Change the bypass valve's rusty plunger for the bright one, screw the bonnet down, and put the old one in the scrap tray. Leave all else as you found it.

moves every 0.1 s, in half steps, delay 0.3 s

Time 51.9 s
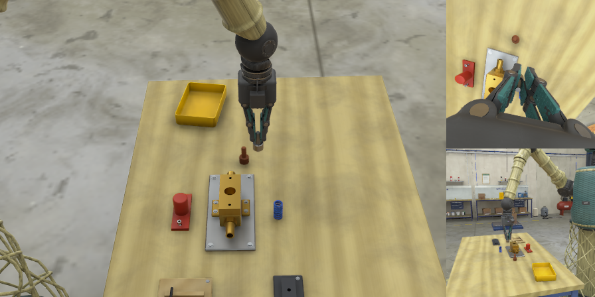C540 R508717518500600501600500496011e457555486

R465538454
R483546479
R497538495
R500524500
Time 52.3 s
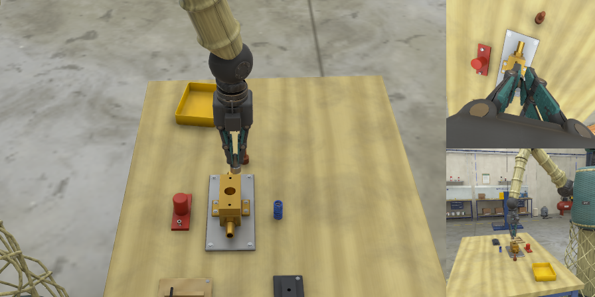C540 R494719501500600501600500496011e455550478

R499514502
R499508502
R499506502
hold
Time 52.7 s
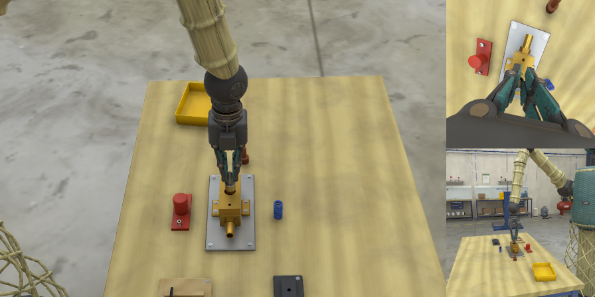C540 R492727498500600500600500496011e459555480

hold
hold
R498508499
R500518500
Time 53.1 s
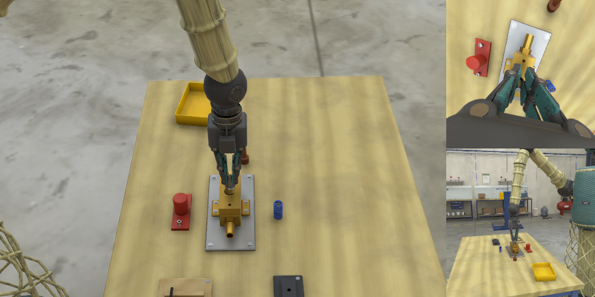C540 R492729498500600500600500496011e460557481

R502522501
R500518500
hold
hold
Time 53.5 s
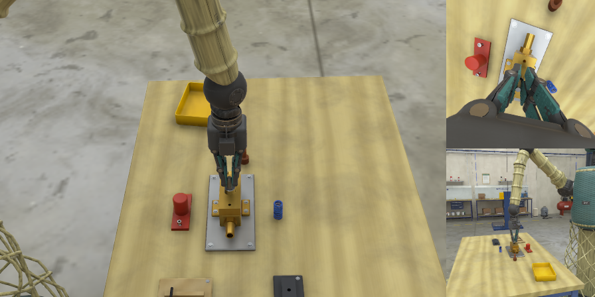C540 R492731498500600500600500496011e461559481

R499498502
hold
hold
hold
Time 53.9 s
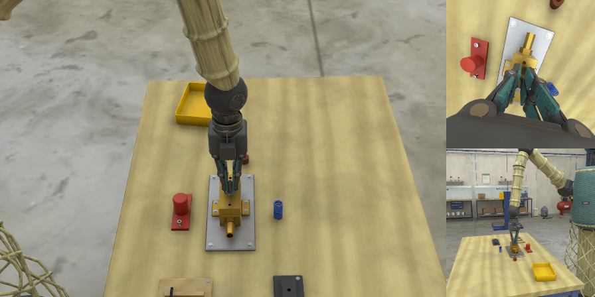C540 R492733498500600500600500496011e463560482

R500502500
R500506500
R499510502
R500500500
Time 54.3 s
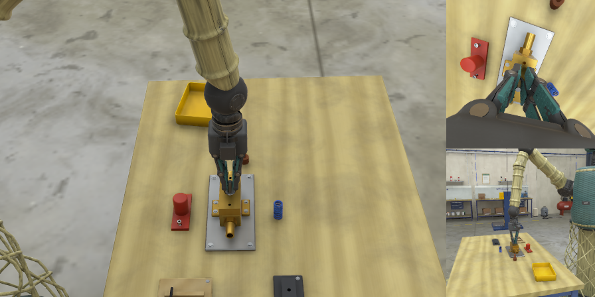C540 R492733498500600500600500496011e463560482

hold
R500500500
hold
hold
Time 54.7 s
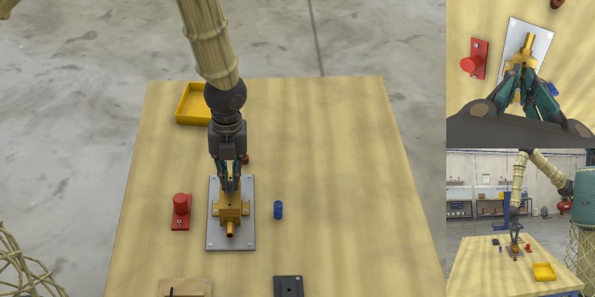C540 R492734498500600500600500496011e463561483

hold
R500500500500500500515
hold
hold
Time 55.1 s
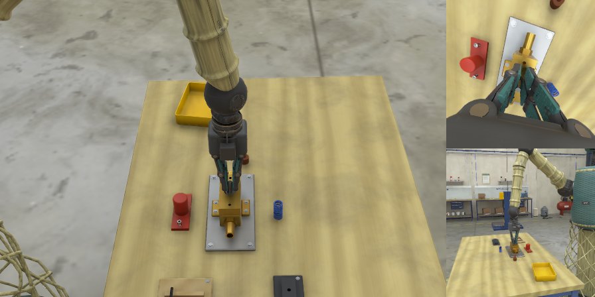C540 R492734498500600500600500496011e463561482

hold
R499496502
R499478502
R500454500500500500524
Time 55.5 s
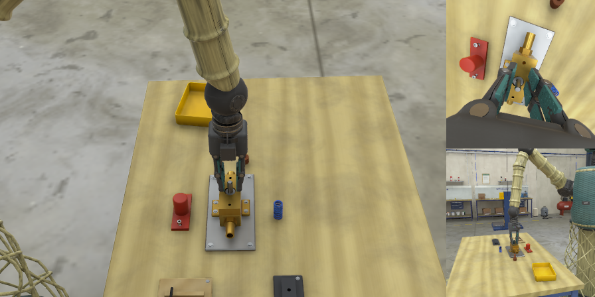C540 R492734498500600500600500496026e463561482

R528452494
R562466486
R586496481
R595520480
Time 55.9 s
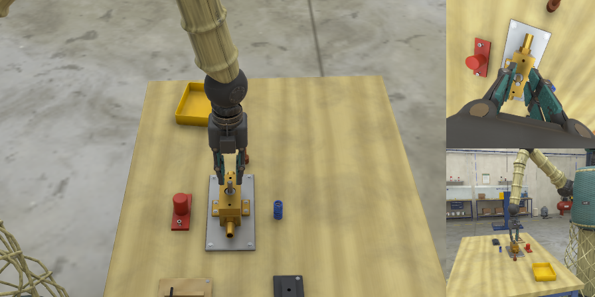C540 R493727498500600500600500496029e460557481

R582538483
R561546487
R536542493
R514532498
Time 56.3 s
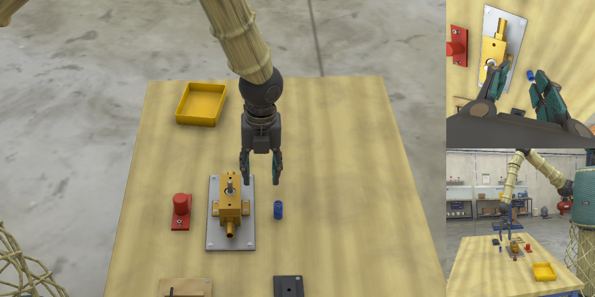C540 R512728494499600500600501496050e465560472

R502520501
R499512502
R499504502
hold
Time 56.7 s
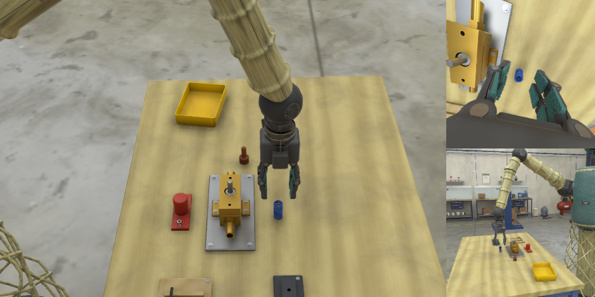C540 R519736492499600500600501496050e471570470

R498500499500502500500
hold
R499500502500500500486
R499516502
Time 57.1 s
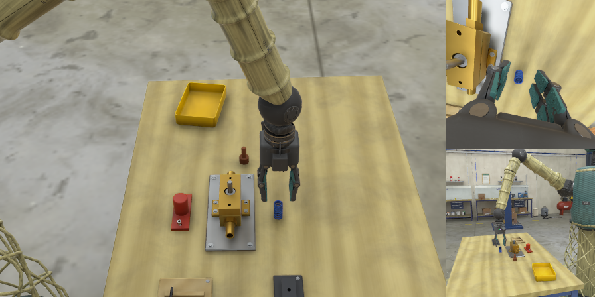C540 R519737492500600500600500496050e472572470

R499540502
R500544500
R500534500
R499518502
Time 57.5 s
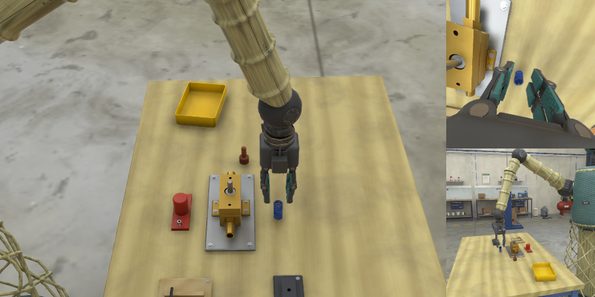C540 R519740492500600500600500495036e473573471

hold
hold
R499498502500500500481
R500500500
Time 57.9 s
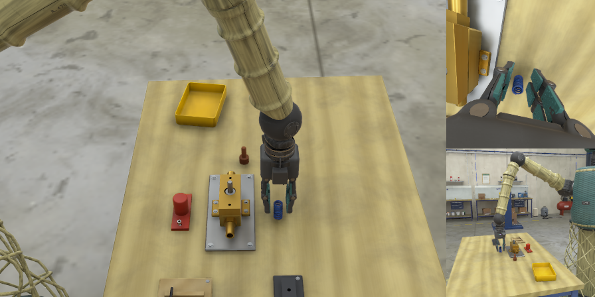C540 R519747492500600500600500495036e476579472

hold
hold
R497500500500500500495
R499500502500500500495
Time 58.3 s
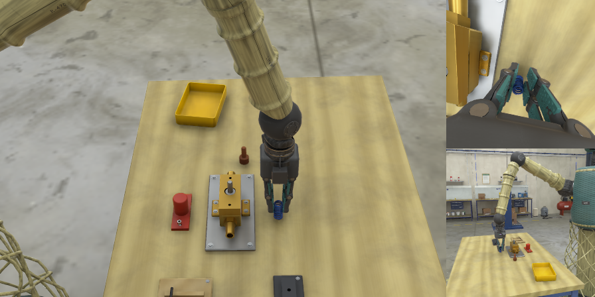C540 R519747492500600500600500495020e476579472

hold
hold
R498488499
R497472500
R490446503
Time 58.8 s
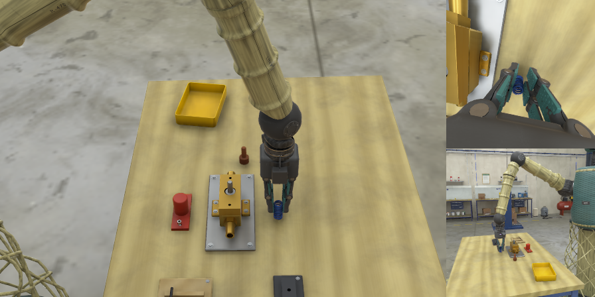C540 R519747492500600500600500495020e476579472

R482424504
R465414508
R450418512
R438428514
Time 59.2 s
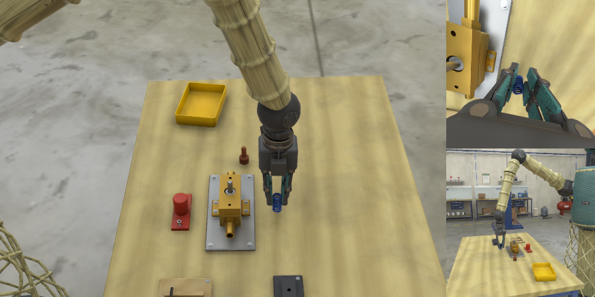C540 R518738492500600500600500495020e473574471

R429438515
R421452516
R421468516
R447502512
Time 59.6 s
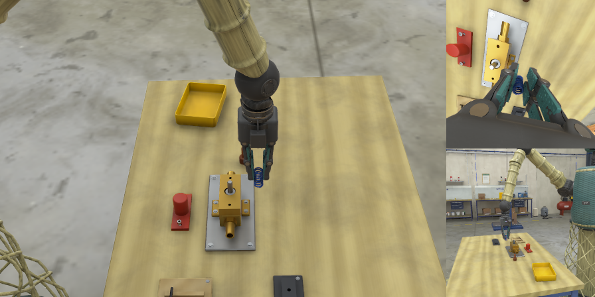C540 R506721495500600500600500495020e462557471

R478530505
R496534502
R500524500
R497514500
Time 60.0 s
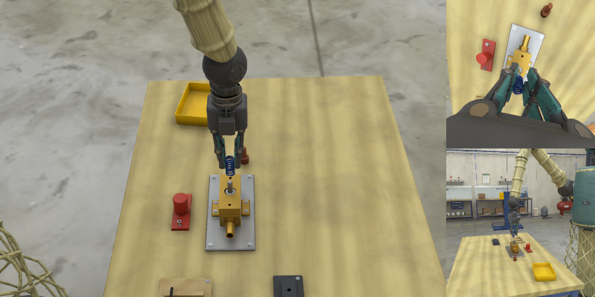C540 R492718498500600500600500495020e454548476

R497510500
R499506502
hold
hold
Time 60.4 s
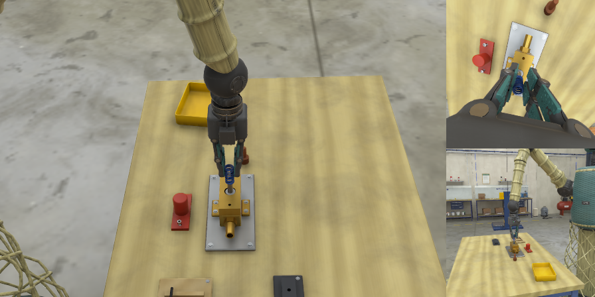C540 R492723498499600500600501495020e457552478

hold
R499514502
R499530502
R500534500
